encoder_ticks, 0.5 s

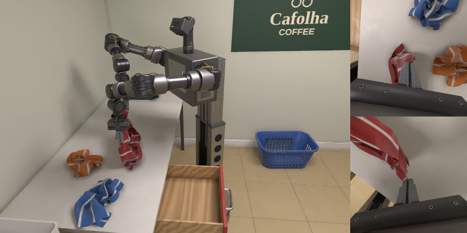R joints 114 28 -120 129 -63 5 -20, 414 -205 1045, 0 0 -100, 45 -89 0, 2. L joints 98 6 -111 87 -74 6 48, 548 87 996, 5 7 -100, 85 -52 0, 3. Torso joints 824. Base. Camera 780 1253 1723, -39 -80 -46, -89 46 -4
3341,2369,678,3521,1335,2103,1819,2,3166,2122,782,3034,1210,2117,2599,3,824,0,0,2048

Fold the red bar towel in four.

3390,2376,693,3505,1325,2168,1624,0,3261,2168,744,3146,1249,2185,2734,0,825,0,0,2048
